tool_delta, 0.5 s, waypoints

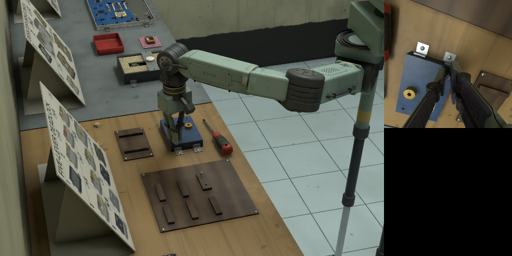R -53 1017 1522, 1 100 0, -83 0 -56, 8. Base. Camera 1063, 0 55 84, 100 1 0

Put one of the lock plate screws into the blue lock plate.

R500500507500500502498
